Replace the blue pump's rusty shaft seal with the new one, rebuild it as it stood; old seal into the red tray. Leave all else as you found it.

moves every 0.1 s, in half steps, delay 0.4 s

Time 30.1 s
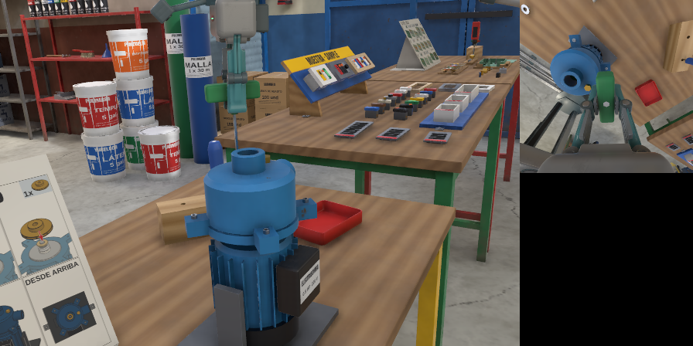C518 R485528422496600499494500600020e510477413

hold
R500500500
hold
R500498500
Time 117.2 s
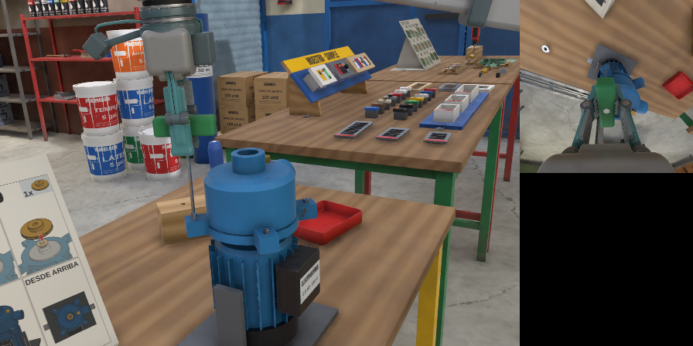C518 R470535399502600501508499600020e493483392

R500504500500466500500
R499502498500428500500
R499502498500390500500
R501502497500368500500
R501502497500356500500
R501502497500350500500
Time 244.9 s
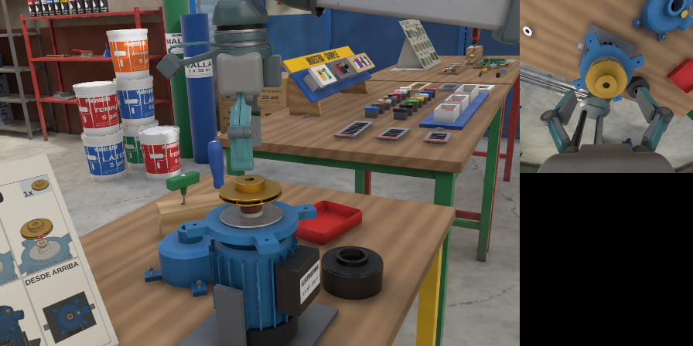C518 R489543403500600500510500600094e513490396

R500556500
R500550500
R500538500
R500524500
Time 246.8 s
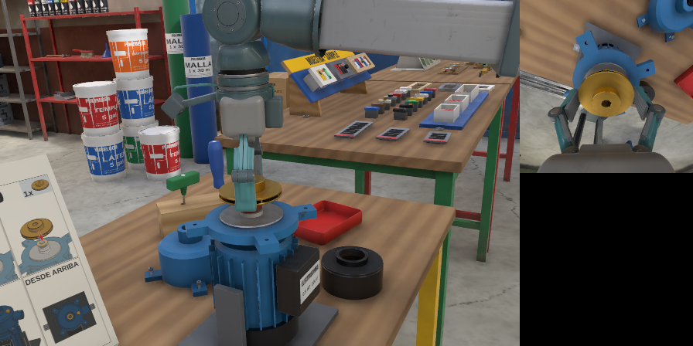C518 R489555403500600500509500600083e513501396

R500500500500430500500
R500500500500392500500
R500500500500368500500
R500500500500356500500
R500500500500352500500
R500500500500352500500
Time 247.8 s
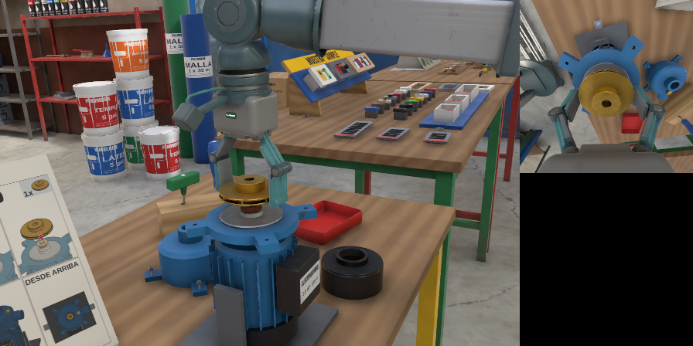C518 R489555403500600500412500547083e513501396

R500500500500352500500
R500500500500352500500
R500500500500352500500
R500500500500352500500
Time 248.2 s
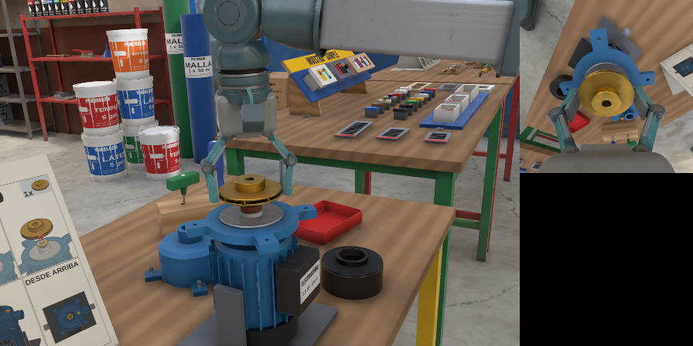C518 R489555403500600500407500463083e513501396

R500500500500352500500
R500500500500352500500
R500500500500352500500
R500500500500352500500
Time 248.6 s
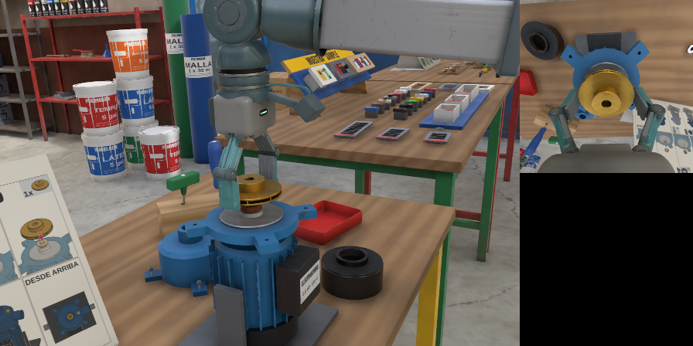C518 R489555403500600500468500405083e513501396

R500500500500352500500
R500500500500352500500
R500500500500352500500
R500500500500352500500
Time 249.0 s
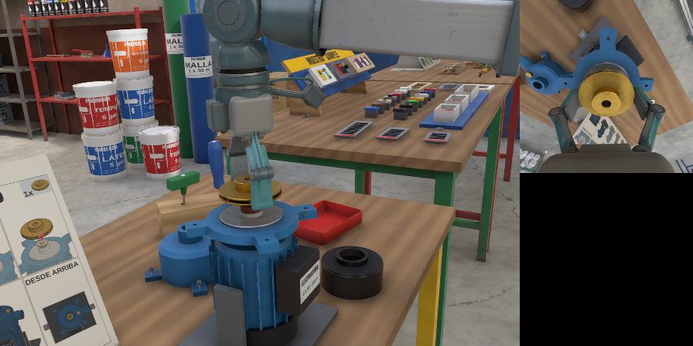C518 R489555403500600500552500415083e513501396

R500500500500352500500
R500500500500352500500
R500500500500354500500
R500500500500366500500
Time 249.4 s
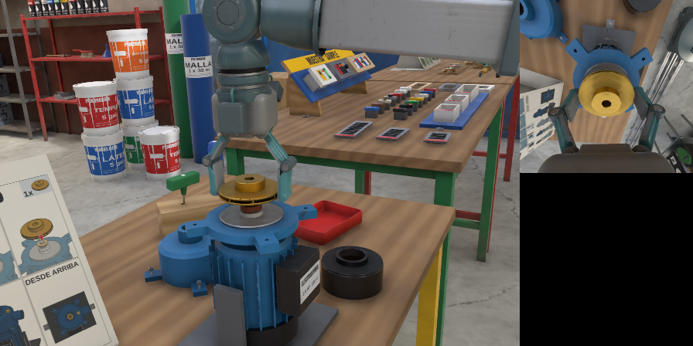C518 R489555403500600500599500485083e513501396

R500500500500384500500
R500500500500424500500
R500500500500460500500
hold
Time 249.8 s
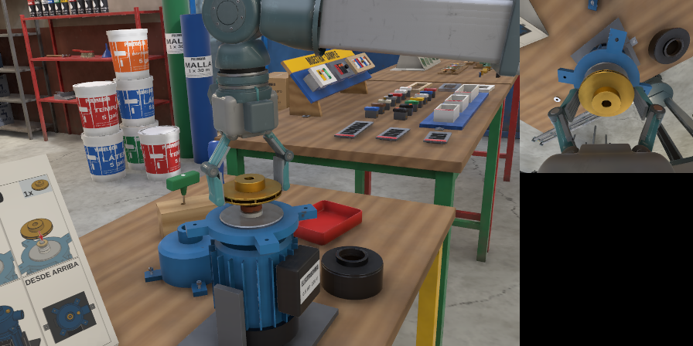C518 R489555403500600500577500564083e513501396

hold
hold
hold
R500500500500500500513
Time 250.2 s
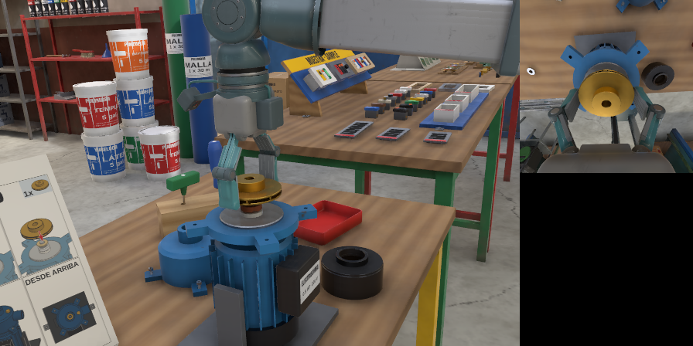C518 R489555403500600500551500586083e513501396

hold
hold
hold
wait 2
R500498500500518500500
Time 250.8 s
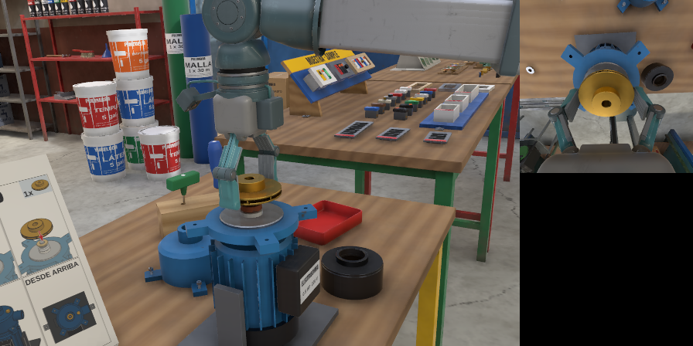C518 R489555403500600500551500586088e513501396

R500494500500552500500
R500490500500588500500
R500490500500618500500
R500490500500636500500
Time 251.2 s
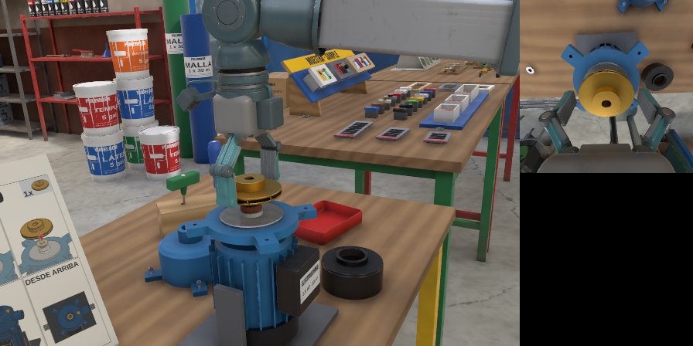C518 R489555403500600500553500585096e513501396

R500490500500644500500
R500488500500648500500
R500488500500648500500
R500488500500648500500
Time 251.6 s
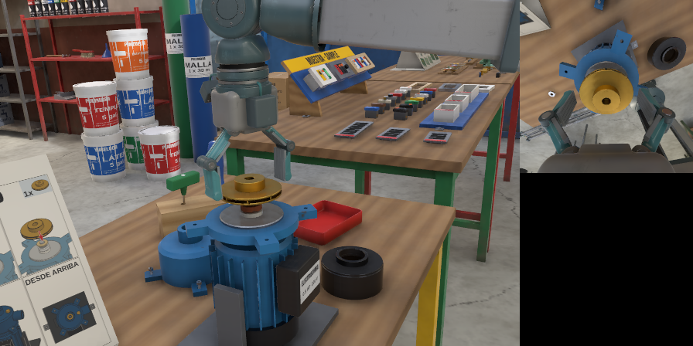C518 R489553403500600500592500539096e513499396

R500488500500648500500
R500490500500648500500
R500490500500648500500
R500494500500648500496
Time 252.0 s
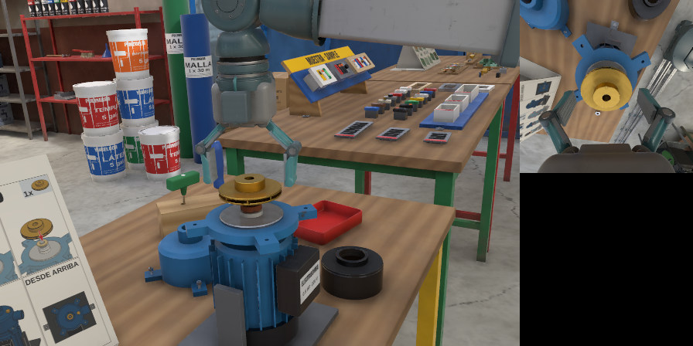C518 R489551403500600500589500455096e513497396

R500496500500648500500
R500498500500648500489
R500500500500648500500
R499500498500648500492
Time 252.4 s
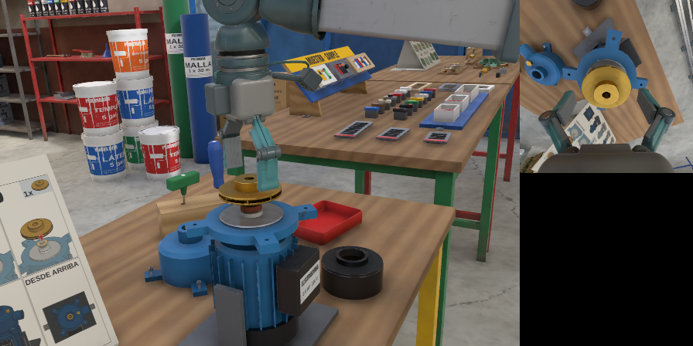C518 R489549403500600500523500403096e513496396

R499500498500648500500
R500500500500648500492
R500500500500648500500
R500500500500648500492
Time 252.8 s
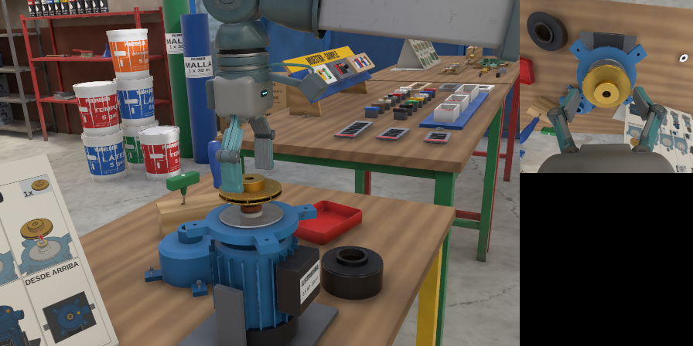C518 R489549403500600500441500420080e513496396

R500500500500648500500
R500500500500648500491
R500500500500648500500
R500500500500648500493
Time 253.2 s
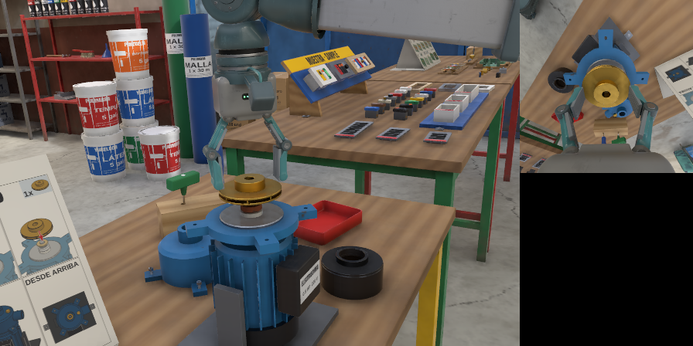C518 R489549403500600500400500493067e513496396

R500500500500648500500
R500500500500642500500
R500500500501628502500
R500500500501596502460
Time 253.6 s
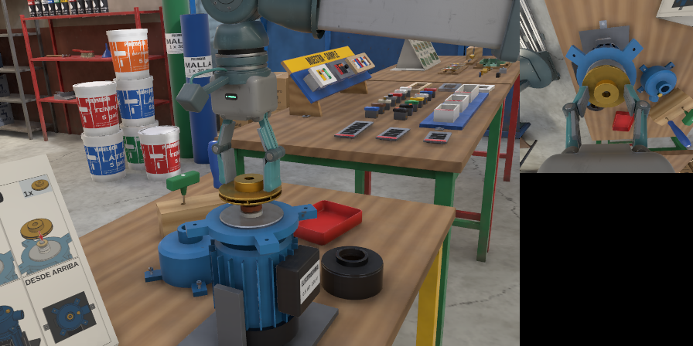C518 R489549403500600500431500572054e513496396

R500500500500556500460
R500500500500524500460
R500500500500508500460
hold
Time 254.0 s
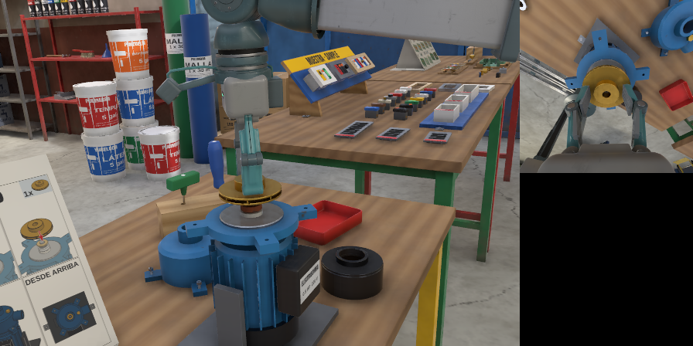C518 R489549403500600500499500600048e513496396

hold
R500500500500482500500
R500500500500448500500
R500500500500412500500
